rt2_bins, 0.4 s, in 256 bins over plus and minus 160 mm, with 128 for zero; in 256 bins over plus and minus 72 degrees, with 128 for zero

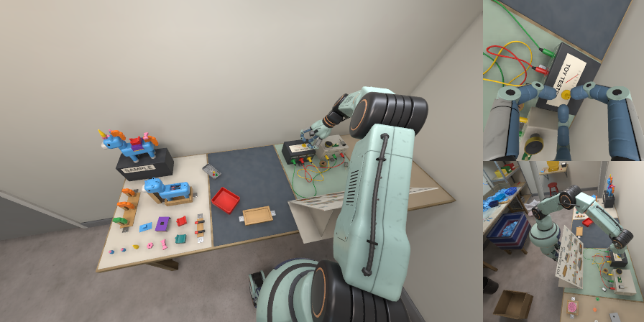R 578 -257 139, 16 28 -95, 99 -10 14, 25, tips 0 -20 132, 18 10 133, -18 10 132. Base. Camera 44 196 749, 61 -11 -78, -18 -98 0

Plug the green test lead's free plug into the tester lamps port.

0 147 119 124 105 142 136 210 128 128 128 128 128 128 128 128 128 128 128 128
